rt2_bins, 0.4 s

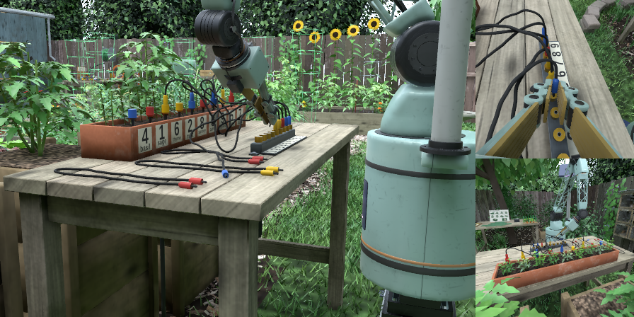R 443 -164 92, -17 -71 -69, -97 24 0, 11. Camera 20 1204 228, 35 -92 -18, -93 -36 1

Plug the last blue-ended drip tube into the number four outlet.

0 127 123 119 106 134 127 255
